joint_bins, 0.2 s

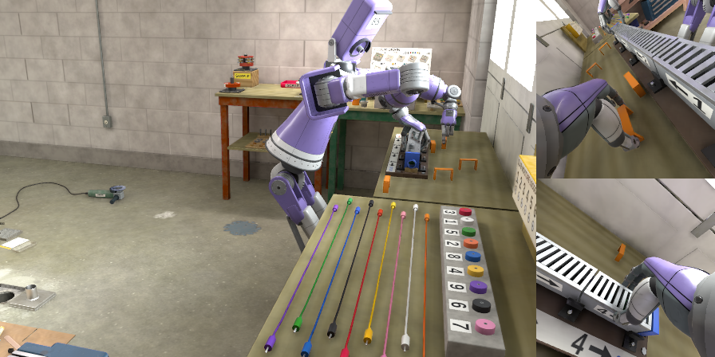R joints 129 18 -112 136 54 -87 124, 372 8 980, 1 2 -100, 100 0 1, 50, tips 15 12 124, 23 77 125, 7 77 124, -10 43 56. L joints 110 59 -105 52 137 -83 -106, 497 411 928, 0 0 -100, 1 100 0, 43, tips 15 -6 124, 15 -85 125, 6 -44 69, -10 -41 61. Torso joints 450. Base. Camera 400 -2085 1499, -28 91 -31, 96 29 0

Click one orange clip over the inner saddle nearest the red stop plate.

128 128 128 128 128 128 128 137 128 126 128 128 129 128 128 129 128 128 128 128 128 128 128 128 128 128 128 75 128 128 128 128 128 128 128 128 128 128 128 128 128 128 128 128
